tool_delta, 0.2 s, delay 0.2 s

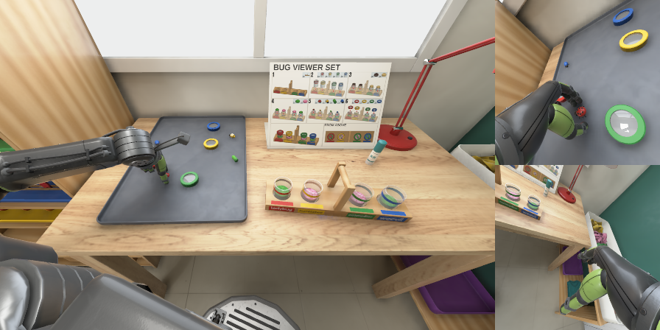R 498 273 -75, 0 100 0, 47 0 88, 96, tips 15 -12 123, 21 106 124, 4 106 125, -13 107 122, -28 104 102. L -270 433 393, 1 100 1, 49 0 -87, 40, tips 15 -19 124, 24 -74 125, 7 -74 125, -10 -40 66, -21 -39 60. Base. Head 20 45. Camera 1192, 0 70 71, 100 0 0

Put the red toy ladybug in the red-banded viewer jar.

R500500500500500500500t500500500i500500500r500500500 L500500501500500500488t500495500i500507500m500507500r500500500l501500500 B500500500
